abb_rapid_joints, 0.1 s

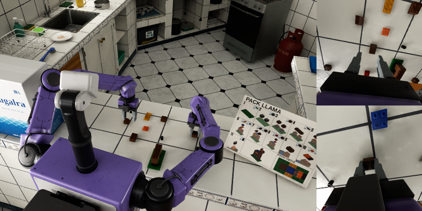R joints 90 30 80 56 -54 -99 51, 648 -253 31, 0 0 -100, 7 -100 0, 30. L joints 132 14 45 89 113 79 30, 526 79 142, 0 0 -100, 8 -100 0, 45. Torso joints 783. Base. Camera -381 -397 1084, 72 25 -65, 34 -94 2
T_ROB_R: MoveAbsJ [90.0,30.5,80.5,56.0,-54.4,-98.5,51.1], vmax, fine, tool0;
T_ROB_R: g_MoveTo 30.4;
T_ROB_L: MoveAbsJ [131.9,14.4,44.9,88.7,113.0,78.9,30.1], vmax, fine, tool0;
T_ROB_L: g_MoveTo 45.4;
Set_torso [783.2];
Set_base [0.0,0.0,0.0];

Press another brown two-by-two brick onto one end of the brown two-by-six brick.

T_ROB_R: MoveAbsJ [94.8,34.1,79.6,65.8,-51.4,-102.0,58.3], vmax, fine, tool0;
T_ROB_R: g_MoveTo 0.2;
T_ROB_L: MoveAbsJ [132.0,14.5,45.0,88.7,113.0,78.9,30.1], vmax, fine, tool0;
